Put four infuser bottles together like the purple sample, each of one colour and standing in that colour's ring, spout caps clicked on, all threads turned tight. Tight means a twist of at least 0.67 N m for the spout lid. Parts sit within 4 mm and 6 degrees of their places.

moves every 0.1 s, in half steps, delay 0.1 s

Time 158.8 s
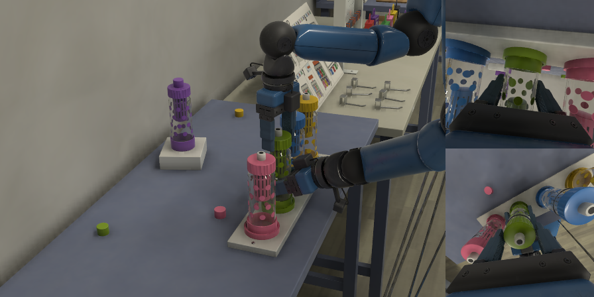C526 R526655569500600500564500577057e602603592 L522681572425543551444500417060e598607488

hold
R500500500500508500500
R500500500500546500500
R500502500500586500500
R500504500500606500500
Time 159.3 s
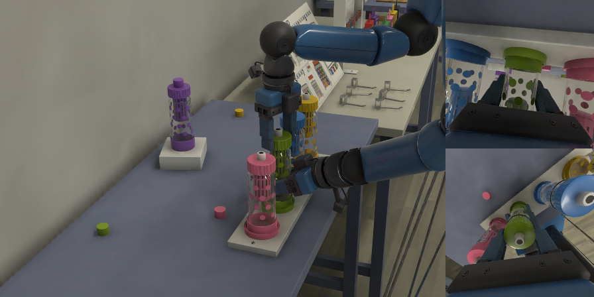C526 R526655568500600500581500559057e602603592 L522681572425543551444500417060e598607488

R501504502500610500500
R501504502500610500500
R501506502500610500500
R501506502502608499500
R501506502502608499500
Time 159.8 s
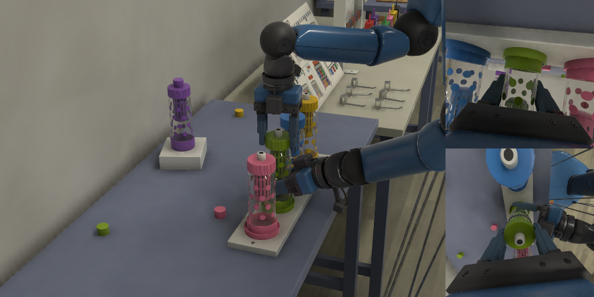C526 R526655568500600500588500452057e602603592 L522681572425542551444500417060e598607488

R503506501500610500500
R503506501500610500500
R503506501500610500500
R503506501502610499500
R503506501501610497500
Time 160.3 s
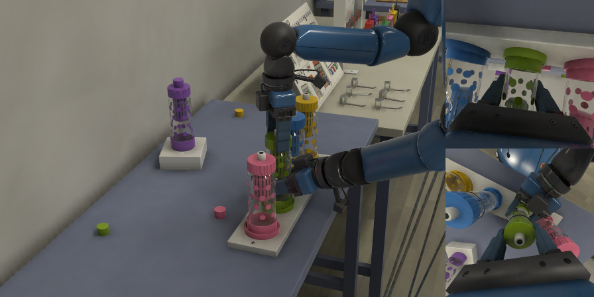C526 R526655569499600500512500401057e603603592 L522681572425542551444500417060e598607488

R503506501499608498500
R503506501500610500500
R503506501500610500500
R502506499499608498500
R502506499499610498500
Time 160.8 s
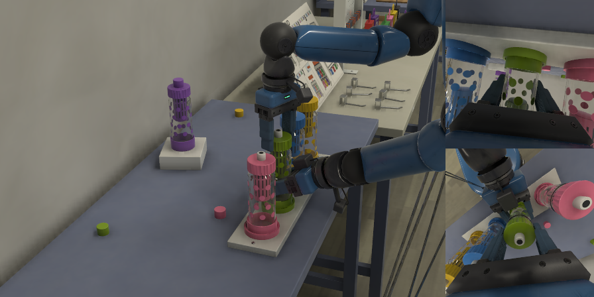C526 R526656569500600500415500448057e602603592 L522681572425543551444500417060e598607488

R502506499500610500500
R502506499500608500500
R502506499499610498500
R502506499499610498500
R501506497500608500500
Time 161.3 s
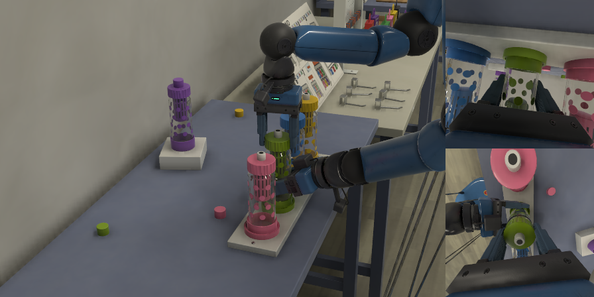C526 R526656569500600500412500548057e602603592 L522681572425543551444500417060e598607488

R501506497500600500500
R502506499500564500500
hold
hold
hold
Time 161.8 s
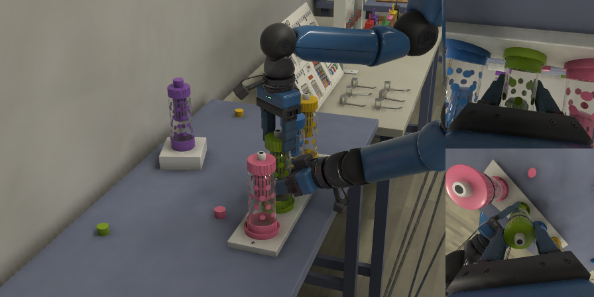C526 R526656569500600500445500583057e603603592 L522681572425543551444500417060e598607488

R500504500500500500513
hold
hold
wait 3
R500500500500474500500
R500500500500430500500
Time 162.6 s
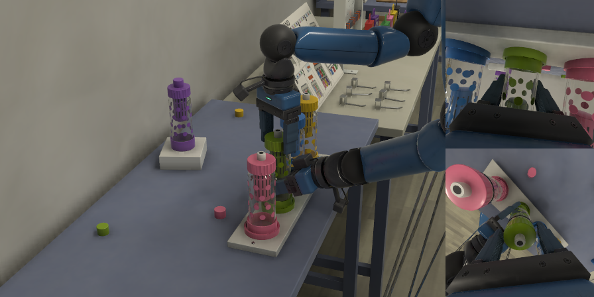C526 R526656569500600500443500582070e603603592 L522681572425543551444500417060e598607488

R500498500500402500500
R502498499500392500500
R502500499499390498500
R500500500499390498500
R498498501500392500500
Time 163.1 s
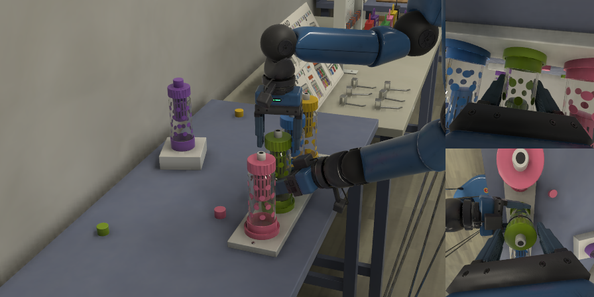C526 R527656569500600500401500512070e603603592 L522681572425543551444500417060e598607488

R500498500500392500500
R502500499500390500500
R500500500500390500500
R500498500500390500500
R500498500500392500500
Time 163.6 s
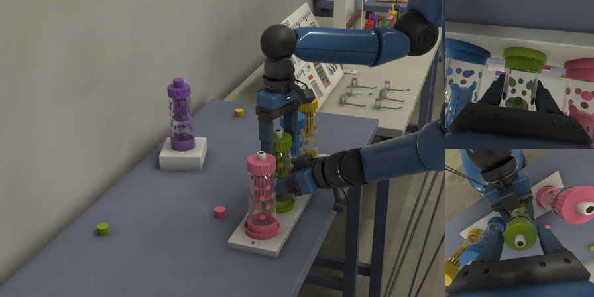C526 R526656569500600500448500414070e603603592 L522681572425543551444500417060e598607488

R500500500500392500500
R500500500500390500500
R500498500500390500500
R500498500500390500500
R500500500500392500500
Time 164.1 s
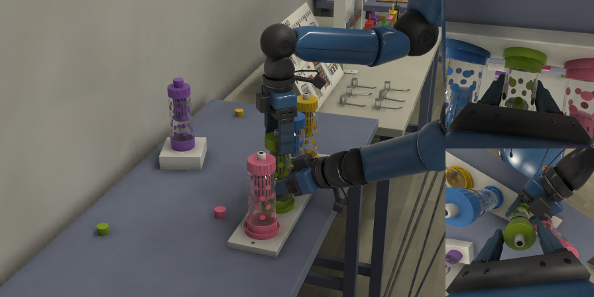C526 R526656569500600500548500412070e603603592 L522681572425543551444500417060e598607488

R500500500500392500500
R500498500500390500500
R500498500500390500500
R500500500500390500500
R502500499500392500500
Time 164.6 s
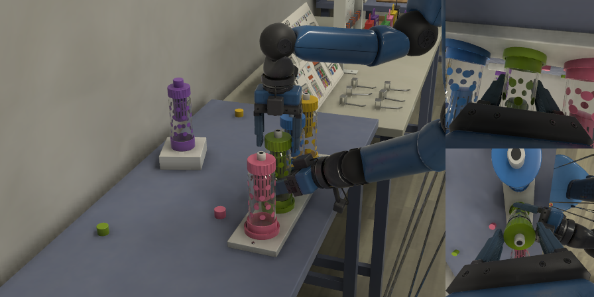C526 R526656569500600499600500497070e602603592 L522681572425543551444500417060e598607488

R502498499500392500500
R500498500501392502500
R500500500501390502500
R500500500500390500500
R500500500500416500500
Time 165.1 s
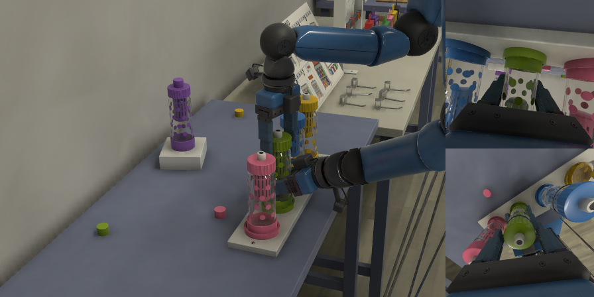C526 R526656569500600500553500585070e603603592 L522681572425543551444500417060e598607488

R500500500500460500500
hold
hold
R500498500500502500478
hold
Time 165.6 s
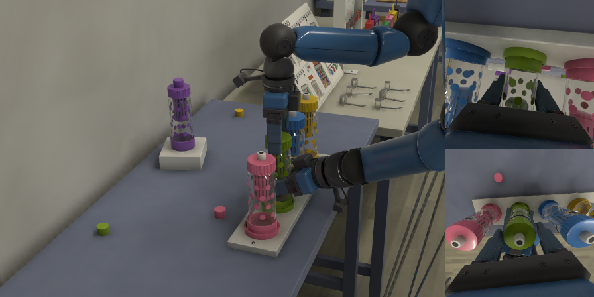C526 R526656569500600500527500596070e602603592 L522681572425543551444500417060e598607488

R500500500500500500500
hold
hold
hold
R500500500500522500500
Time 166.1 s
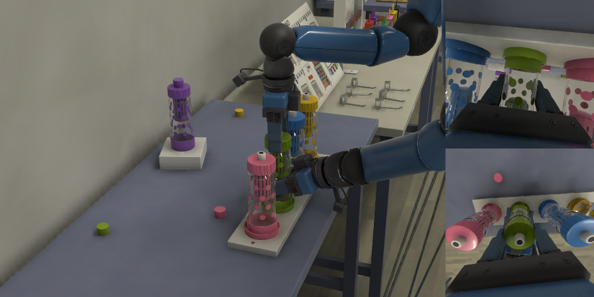C526 R526656569500600500527500596057e602603592 L522681572425543551444500417060e598607488

R500500500500564500500
R500500500500592500500
R500500500500600500500
R500500500500602500500
R500500500500602500500
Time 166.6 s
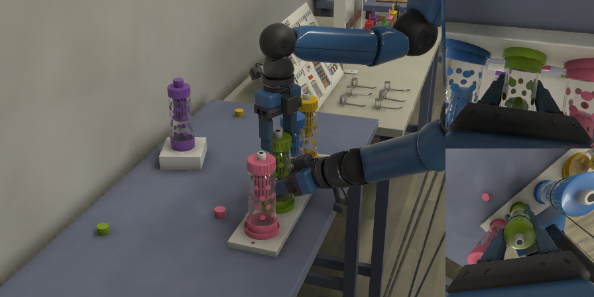C526 R526656569500600500588500547057e602603592 L522681572425543551444500417060e598607488

R501500502500602500500
R501500502500602500500
R502500499502602499500
R502500499502600499500
R500500500500600500500
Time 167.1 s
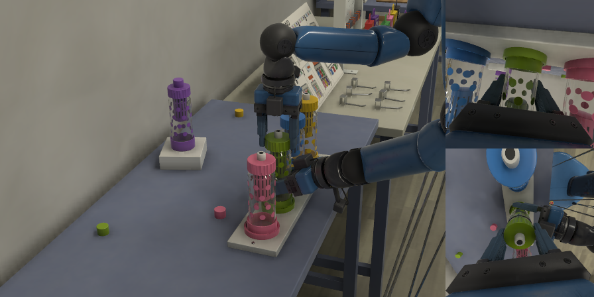C526 R526656568500600500589500455057e603603592 L522681572425542551444500417060e598607488

R501500502500602500500
R501500502502602499500
R503500501502602499500
R502500499500602500500
R502500499499600498500
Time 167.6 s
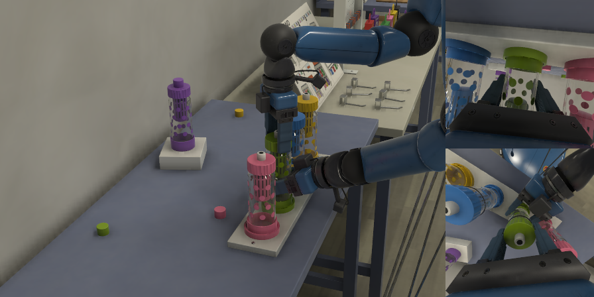C526 R526656569499600500513500401057e603603592 L522681572425542551444500417060e598607488

R502500499499600498500
R502500499499602498500
R502500499499602498500
R502500499499602498500
R502500499499602498500
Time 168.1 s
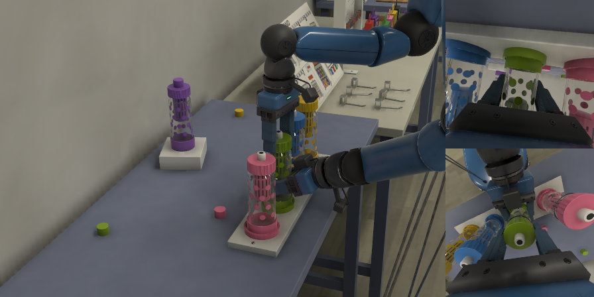C526 R526656569499600500426499433057e603603592 L522681571425543551444500417060e598607488

R502500499499602498500
R502500499499602498500
R502500499499600498500
R500500500499590498500
R500500500500574500500
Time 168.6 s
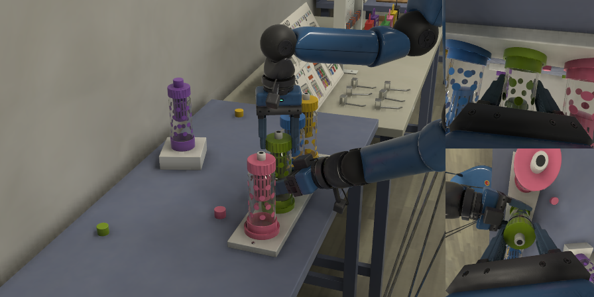C526 R526656569500600501401500516057e603603592 L522681572427543553441500419061e599606487

R501500497497552499500
R504500498499524498500
hold
hold
R504502498498506496519 L489500505500496500519
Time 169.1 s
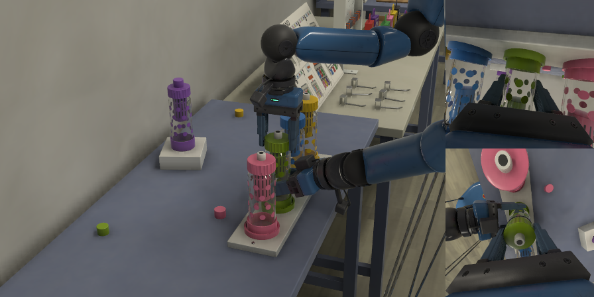C526 R526656569499600501407498537057e603603592 L523681571427543553442500419057e599606487

hold
hold
hold
hold
R498498501
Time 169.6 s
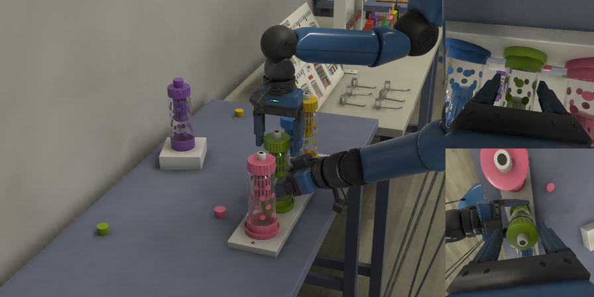C526 R526657569500600501408500539076e603603592 L522681572426542552443500418076e598607488

R500498500500492500500 L507500495
R502498499500454500500 L534498479
R502500499500414500500 L562494458
R500500500500396500500 L575492448
R499494498500400500500 L571492452
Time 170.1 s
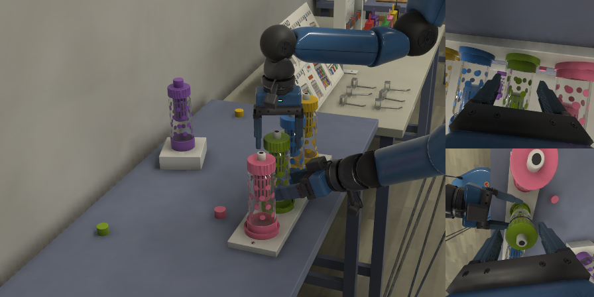C526 R526657569500600501401500486076e603603592 L533680564426543551443500418076e600604477

R500464500500438500500 L542496471
R503434501498478501500
R514434507497492508500
R530454513498490516500
R545484518499486522500
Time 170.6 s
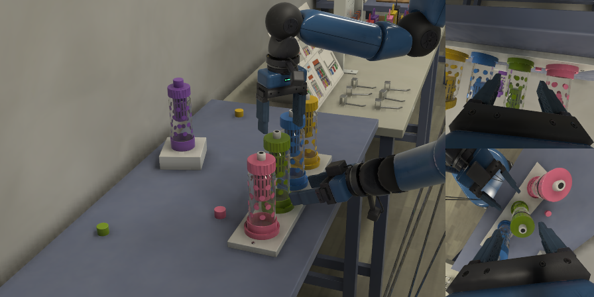C526 R529644570493600499411493455076e608604594 L538680560426543552443500418076e597602472

R553506521499484529500
R552518525503482532500
R548520531507482532500
R544520536511484530500 L500500500
R538518538515484530500 L500500500
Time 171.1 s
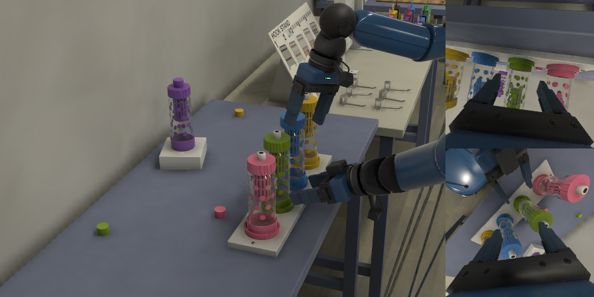C526 R543647577466594500425472441076e637608603 L538680560426542552443500418076e597602472

R535518541517484530500
R533516542521486528500
R532516545524488526500
R529516546526488526500 L501498502499498498500
R526516550529490522500 L512486517504498485500
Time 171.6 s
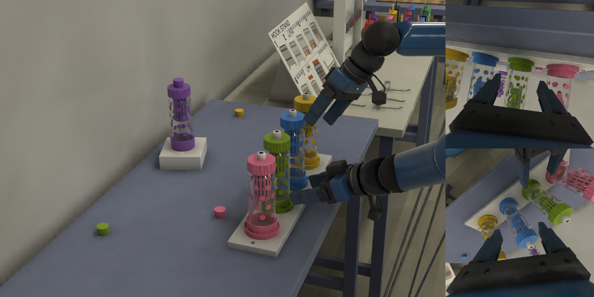C526 R552652590442580512442469425076e660603613 L539680560426543551444501417076e597602472

R524518551530492520500 L521472534510496472500
R521534548529494518500 L525468542509496466500
R515554546529496516500 L525468544509494466500
R514572548530496513500 L523466544508492464500
R515584555533498512500 L522466545506492465500
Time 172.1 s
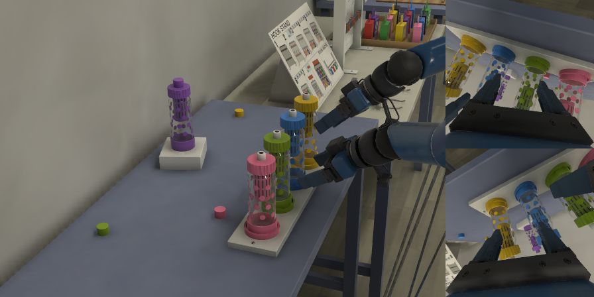C526 R557664603429564528451483415076e667599617 L545671571439560552452524416076e596602470

R514590557535500511500 L521468543505490465500
R512582554534500509500 L521470543504490463500
R507550532522500506500 L517468545502488464500
R502516510 L515466546500486465500
L515466546498486466500
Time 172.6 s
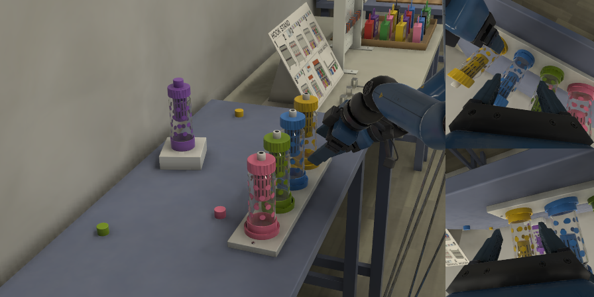C526 R559681613425551541452500412076e662602614 L550662584456576548472539412076e595605479

L513466545497484467500
L508466544495482467500
L506464545493482468500
L505464546489480470500
L502464545487480471500
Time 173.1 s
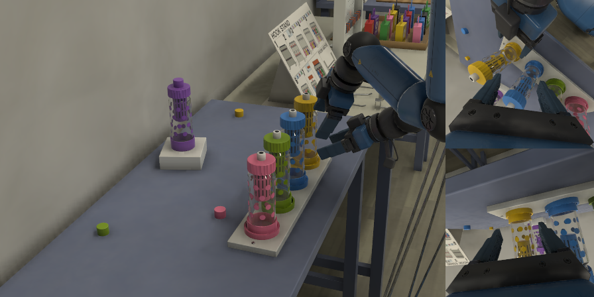C526 R559680613425551542452500412076e662602614 L553653596474589537500538408076e591608498

L498464546486478473500
L496464547485476476500
L494468546483476477500
L491476545482476477500
L489484546481476480500
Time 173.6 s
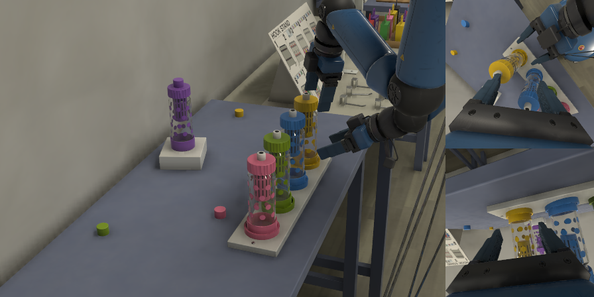C526 R559680613425551542452500412076e662602614 L552644608488597521526523406076e584607519

L488488547479476483500
L483488547478474485500
L481488543480468489500
L488492527488440492500
L497498508497418497500
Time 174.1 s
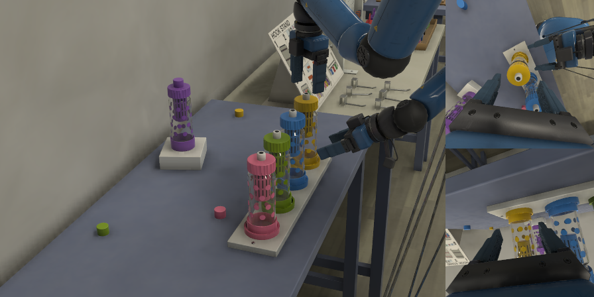C526 R559681614425551542452500412076e662602614 L547641620500600500561500421076e574596546

L501500497500442500500
L501498497501478502500
hold
hold
R476502515
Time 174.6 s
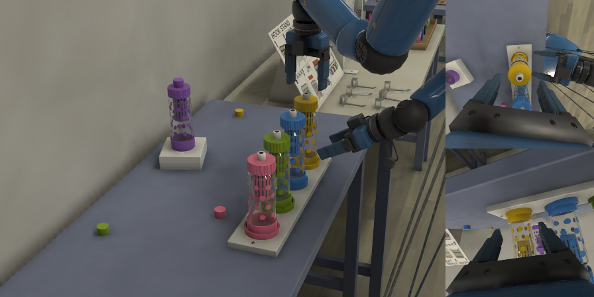C526 R559680613425551542452500412076e662602614 L547641620500600500580500440076e574596546

R453504527 L500504500
R444504531 L500526500
R447504529 L499550498
R459504522 L501560497
R475502513 L502556499
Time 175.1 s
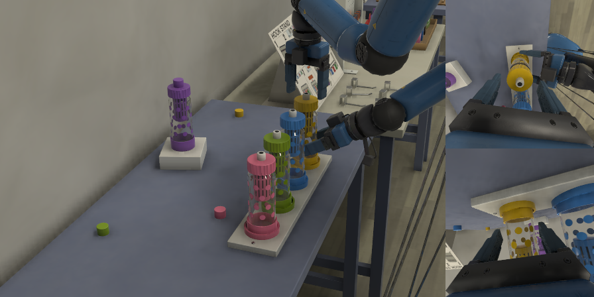C526 R546682621425551542452500412076e655605604 L547650620500600500580500440076e574596545

R490500507 L503534501
hold
hold
R502500499500500500472 L499500498500500500472
L499500498
